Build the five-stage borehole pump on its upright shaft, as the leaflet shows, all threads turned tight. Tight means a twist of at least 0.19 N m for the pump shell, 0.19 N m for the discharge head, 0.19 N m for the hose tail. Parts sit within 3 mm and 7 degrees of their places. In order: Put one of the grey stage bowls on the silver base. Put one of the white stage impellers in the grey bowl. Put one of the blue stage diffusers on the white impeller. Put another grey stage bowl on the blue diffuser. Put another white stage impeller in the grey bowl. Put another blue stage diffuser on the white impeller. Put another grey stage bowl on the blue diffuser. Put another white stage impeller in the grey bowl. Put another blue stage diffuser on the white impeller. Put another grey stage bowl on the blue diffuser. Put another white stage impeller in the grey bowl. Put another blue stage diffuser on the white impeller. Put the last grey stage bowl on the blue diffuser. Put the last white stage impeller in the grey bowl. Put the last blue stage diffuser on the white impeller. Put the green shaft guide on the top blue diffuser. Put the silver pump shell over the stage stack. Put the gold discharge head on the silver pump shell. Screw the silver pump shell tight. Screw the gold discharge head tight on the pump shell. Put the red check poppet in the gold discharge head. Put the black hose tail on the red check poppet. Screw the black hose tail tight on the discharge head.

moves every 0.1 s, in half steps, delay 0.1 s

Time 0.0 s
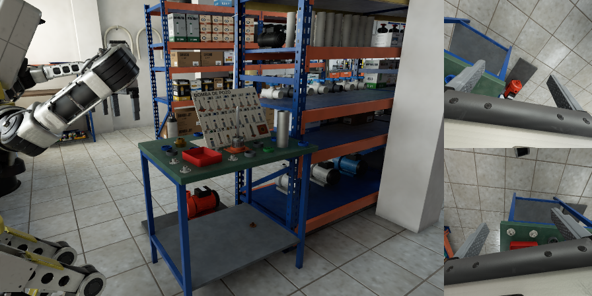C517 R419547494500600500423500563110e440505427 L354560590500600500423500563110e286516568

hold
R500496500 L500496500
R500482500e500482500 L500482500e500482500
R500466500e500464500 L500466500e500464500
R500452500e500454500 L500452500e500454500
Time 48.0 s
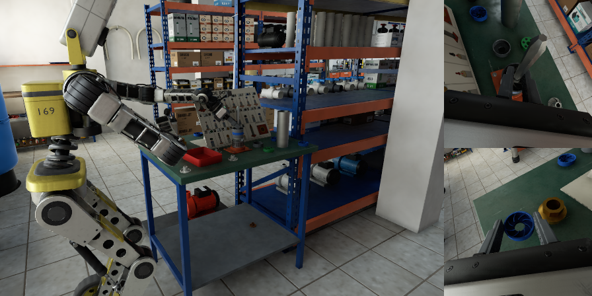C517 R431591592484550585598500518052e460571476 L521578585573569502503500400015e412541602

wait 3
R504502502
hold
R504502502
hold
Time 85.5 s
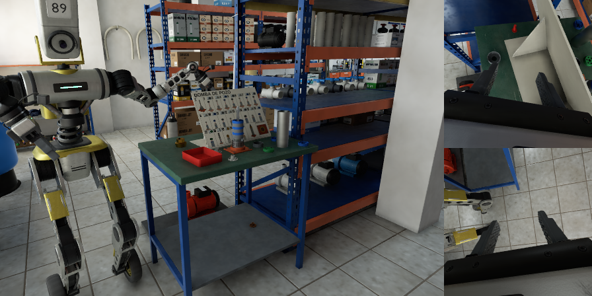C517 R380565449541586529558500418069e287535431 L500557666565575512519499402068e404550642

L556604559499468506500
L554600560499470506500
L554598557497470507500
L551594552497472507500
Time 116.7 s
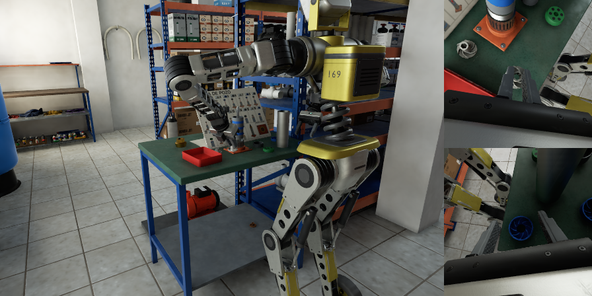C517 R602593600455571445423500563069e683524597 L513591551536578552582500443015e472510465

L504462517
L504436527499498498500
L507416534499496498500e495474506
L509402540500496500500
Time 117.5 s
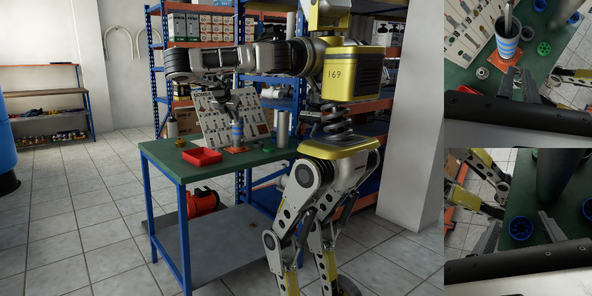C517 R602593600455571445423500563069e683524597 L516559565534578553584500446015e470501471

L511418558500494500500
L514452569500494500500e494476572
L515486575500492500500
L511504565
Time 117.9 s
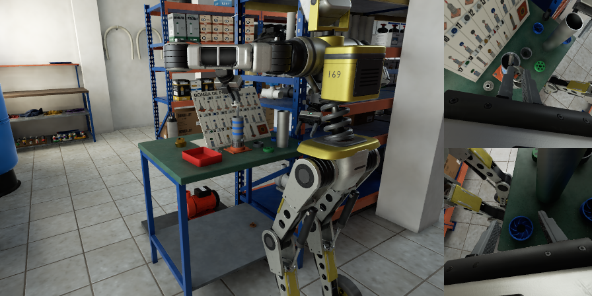C517 R602593600455571445423500563069e683524597 L518545578531578554587500450015e469497486

L508508546502496499500
L504504524
L502502506500498500500
L500500500
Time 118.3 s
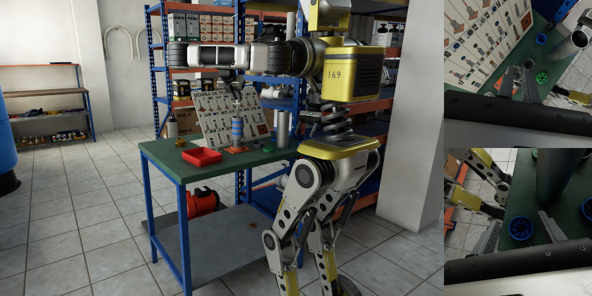C517 R602593600455571445423500563069e683524597 L520546586530578555588500452015e470497492

hold
R500502500 L500502500
R502514499 L500512500
R501526497 L500524500
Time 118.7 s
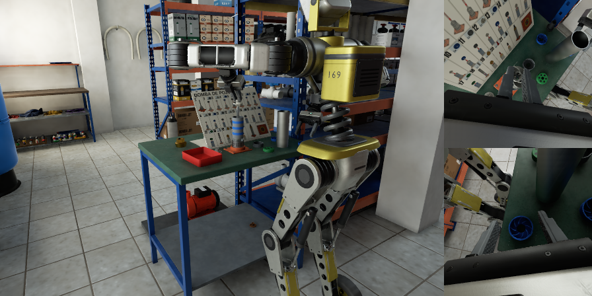C517 R602594600455571445423500563069e683524597 L520547586530578555588500453015e470498492

R501534497e490510502 L500528500
R499538498 L500526500
R499534498 L499526498
R501526497 L499530498
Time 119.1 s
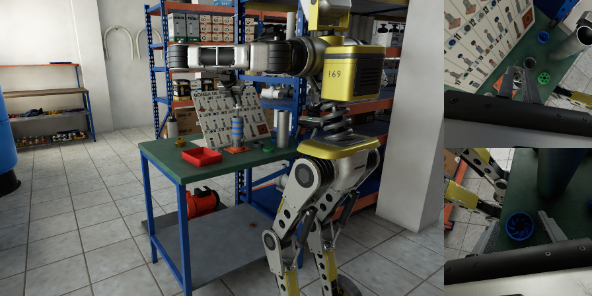C517 R602601599455571445423500563069e681527598 L520551586530577556588500453015e470499492

R500514500 L499542498
R499506503500500500480 L499552498
L499552498
L497554499
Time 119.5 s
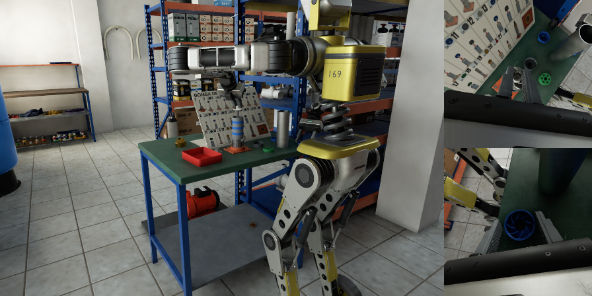C517 R602603599455571445423500563052e680528598 L520554586531576558588501452016e470501492

L497562499
R498498504 L497568499
R498478501 L497558499
R498456501 L497548499
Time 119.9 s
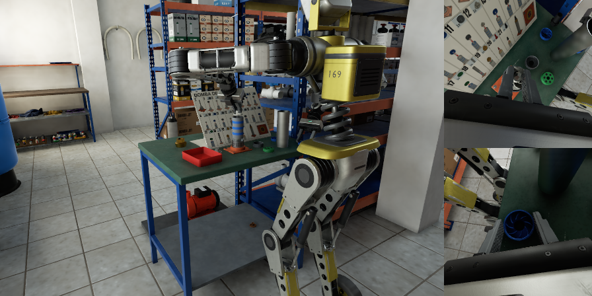C517 R602601599455571446423500564052e681527598 L520561586531576557588500452015e470504493

R498448501 L497544499
R499452503 L497544499
R499470503 L497542499
R498490501 L497538499
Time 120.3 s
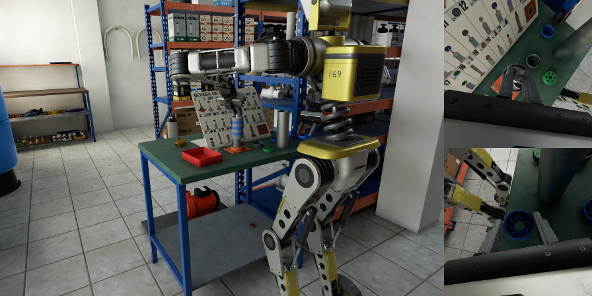C517 R602592599455571446423500563052e684523597 L520564586531576557588500452015e470506493

L497534499
hold
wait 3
R498502504
hold
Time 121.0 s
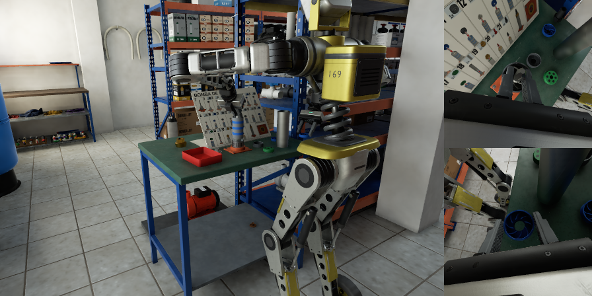C517 R602592599455571445423500563052e684523597 L520565586531576557588500452015e470506493

hold
hold
R493488486500504500500 L497514499
R484472467500508500500 L497504499e499488506
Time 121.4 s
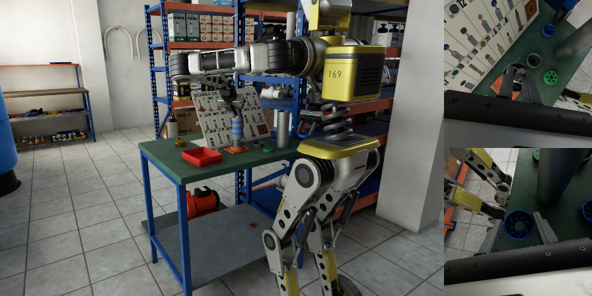C517 R601591598454571446423500564052e684522597 L520565586531576557588500452015e470506493

R477452443500512500500 L497502499e500490507
R472436425500516500500 L497500499498500501510
R462426417500518500500 L497500499498500501508
R448422422498518501500 L499498498
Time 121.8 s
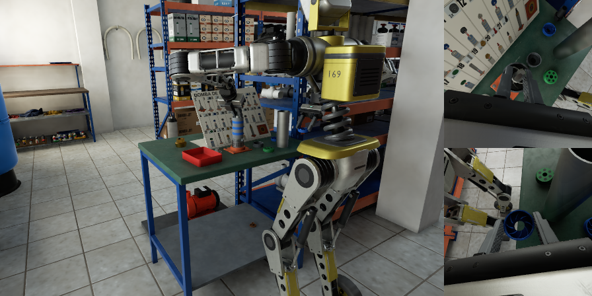C517 R595579584449571452431499572052e689516595 L520565586530577556588500453023e470505494

R428424443498516501500 L498484497
R411426467497514499500 L492466491500500500523
R395432490497512499500 L471460476500504500500
R390440506500510500500e403534557 L450472464500510500500
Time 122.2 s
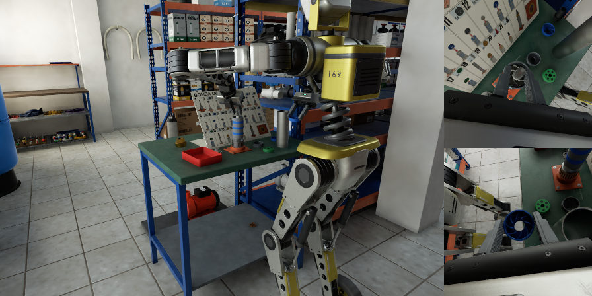C517 R577563576444571457439500579052e680521601 L517560584530578555588500452046e470502490

R386446518500512500500 L431514470500516500500
R386450526500514500500 L421556484500520500500
R387456530500514500500 L431588492500518500500
R386458533500516500500 L446602496500514500500
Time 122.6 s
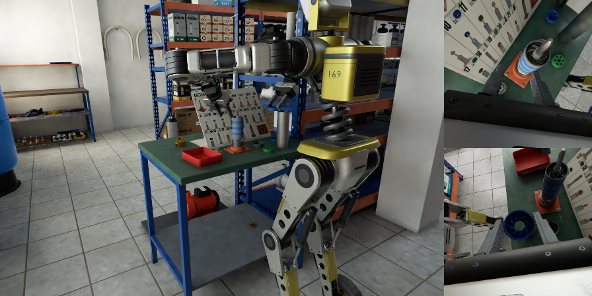C517 R553552580441571462446500584052e656525611 L502569579537578551581499441046e470506483

R386462533501516502500 L462606495501512502500
R387468527501516502500 L472600498501508502500
R396486511500516500500 L481576496501506502500e506532520
R407502499500516500500 L487550499
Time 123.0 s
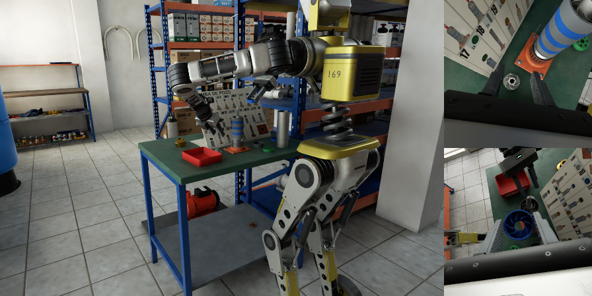C517 R529545585437571469456500590052e633523614 L496589578541578548577500436046e471515487

R428510494501514502500 L494524499
R448512495501510502500
R473508497 L500500500
R492504498
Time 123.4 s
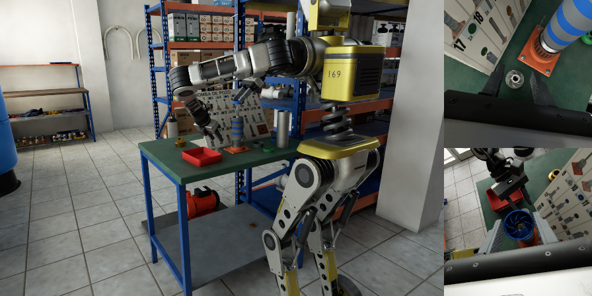C517 R517547584435571474462500593052e622524612 L495592578540578548577500436046e471517487

hold
hold
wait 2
R503500498
R503500498500502500500
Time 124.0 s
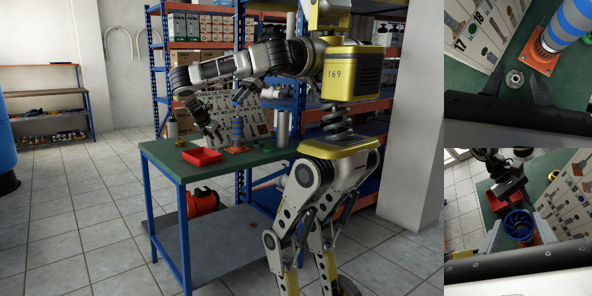C517 R517547584435571474462500593052e622524612 L495592578540578548577500436046e471517487

hold
hold
hold
R500514500
R498532501
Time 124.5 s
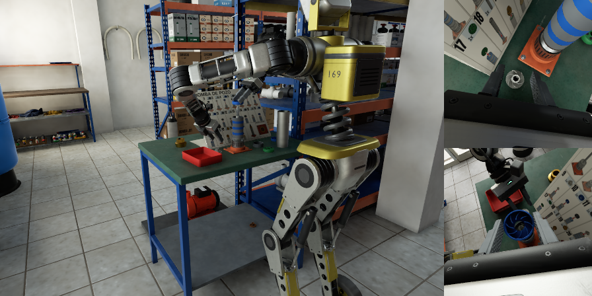C517 R517547584434571474463500593052e623524612 L495592578540578548577500436046e471517487

R499550503
R500558500
R500554500
R500540500
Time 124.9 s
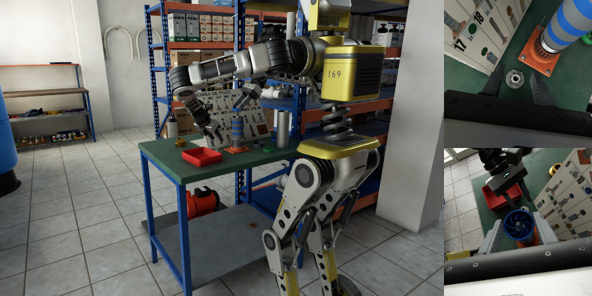C517 R517558584434571474463500593052e624530610 L495592578540578548577500436046e471517487

R500526500
R502520499
R500510500
hold
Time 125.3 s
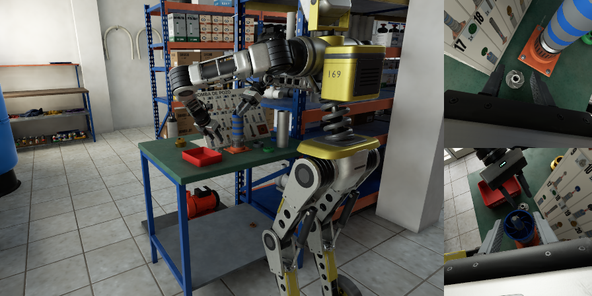C517 R517563584434571474463500593052e625532610 L495592578540578548577500436046e471517487

R500504500
hold
R500504500500500500516
hold
hold
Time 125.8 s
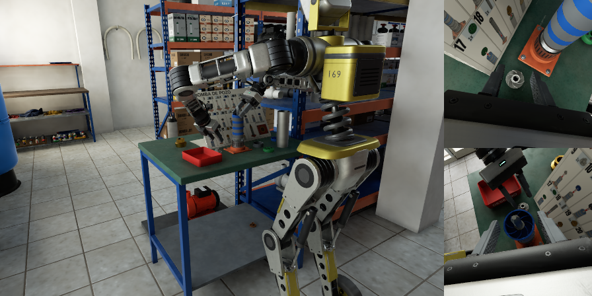C517 R517564584434571474463500593068e625532609 L495592578540578548577500436046e471517487

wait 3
R503498501
R513486505
R528474512499498498500
R549470522501488497500
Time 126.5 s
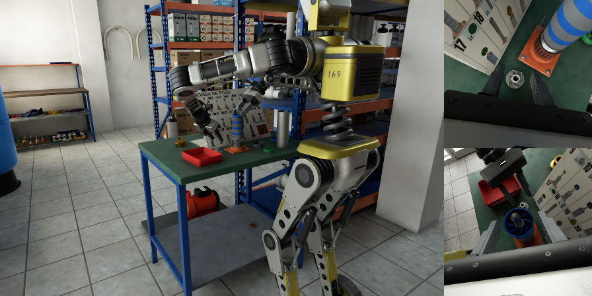C517 R520561585434571474463500593068e627530611 L495592578540578548577500436046e471517487

R567482529502476496500
R571526531506458491500
R568570531508440487500
R562594530508432487500
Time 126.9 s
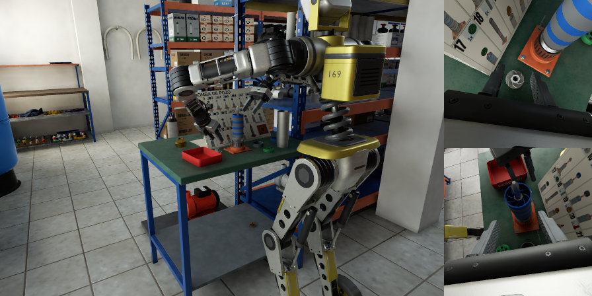C517 R535566592449576460438500578068e635529612 L495592578540578548577500436046e471517487

R559598529510434490500
R544600521510450493500
R526596513507470495500
R512576506503486498500
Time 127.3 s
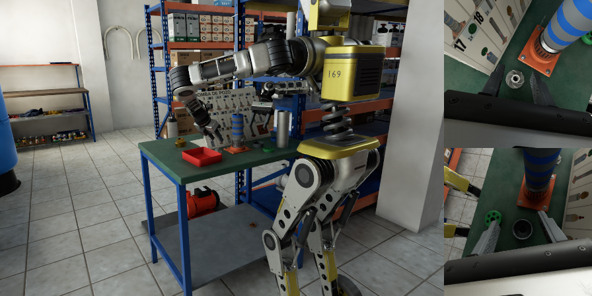C517 R544586596470580449414501551068e630533610 L495592578540578548577500436046e471517487

R504552502
R500526500
hold
hold
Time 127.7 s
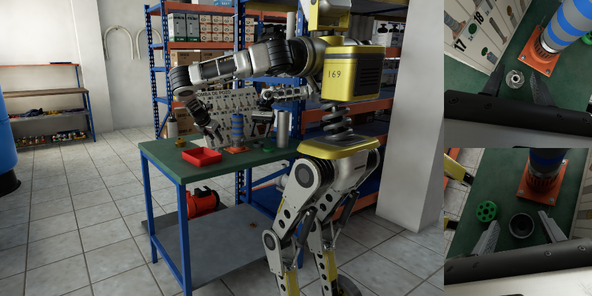C517 R545593596471581449413500549068e629536608 L495592578540578548577500436046e471517487

hold
hold
hold
R498498501
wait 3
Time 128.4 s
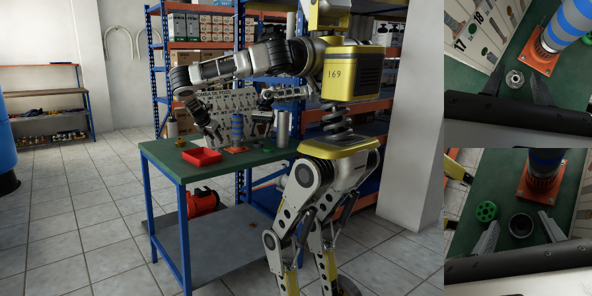C517 R544593597471581449413500549068e629536608 L495592578540578548577500436046e471517487

R500512500
R501524502
R501536502
R501538502
R500534500
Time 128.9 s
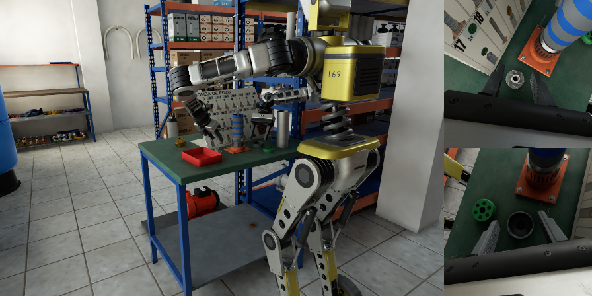C517 R544599597471581449413500549068e628538606 L495592578540578548577500436046e471517487

R500524500
R500514500
hold
hold
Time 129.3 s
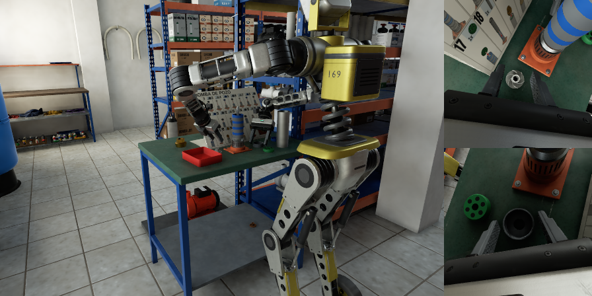C517 R545603597471581449413500549068e627540605 L495592578540578548577500436046e471517487

R500498500500500500481
hold
hold
hold
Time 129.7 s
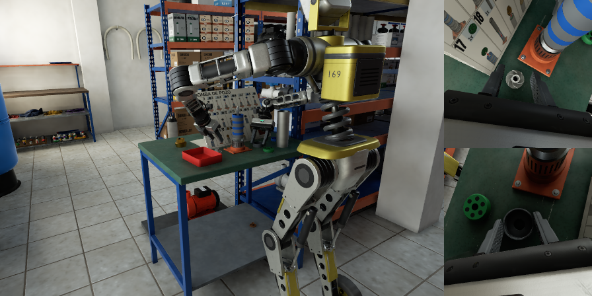C517 R545603597471581449413500549052e627539606 L495592578540578548577500436046e471517487

hold
R500500500500500500496
R500496500
R500478500
R500458500
R500448500
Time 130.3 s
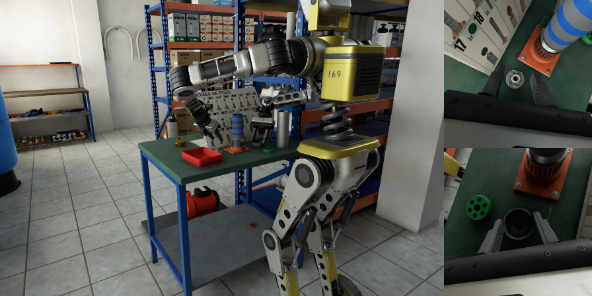C517 R545599597471581449413500549052e628538607 L495592578540578548577500436046e471517487

R500450500
R500470500
hold
R500500500
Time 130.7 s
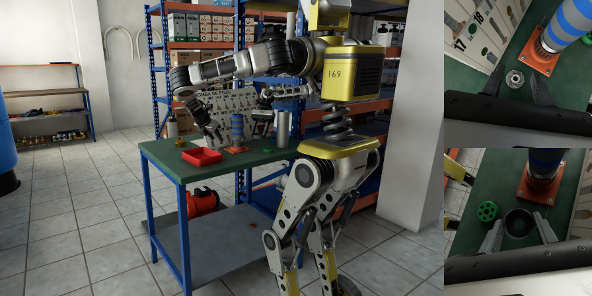C517 R545592597471581449413500549052e630535608 L495592578540578548577500436046e471517487

hold
R499496498
R493478497500504500500
R487454495501508502500
R479420490501516502500
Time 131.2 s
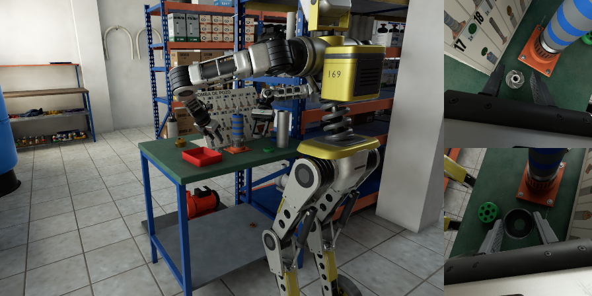C517 R544589596470581449414500551052e630534609 L495592578540578548577500436046e471517487

R471394486500522500500
R467378484499522498500
R466376482497524499500
R462378480498526501500
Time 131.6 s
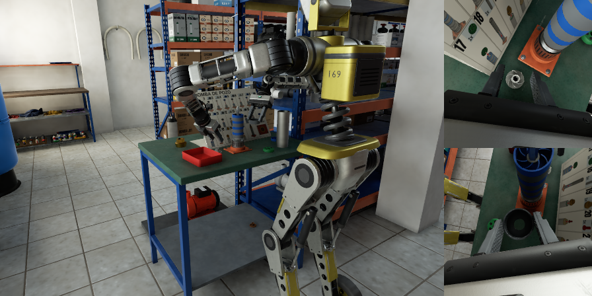C517 R537566594463581455423500563052e629524613 L495592578540578548577500436046e471517487

R456388479500530500500
R439424472500544500500
R426466464500554500500
R433496466498548501500
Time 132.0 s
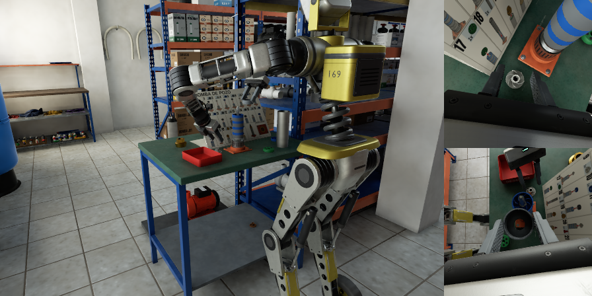C517 R526546588452581467443500582052e621516614 L495592578540578548577500436046e471517487

R451504478498536501500
R476506490498520501500
R492502496500508500500
hold
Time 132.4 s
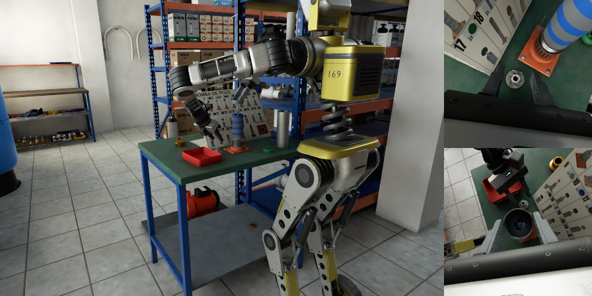C517 R518547584445581477462500593052e616516613 L495592578540578548577500436046e471517487

hold
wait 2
R501502502
hold
hold
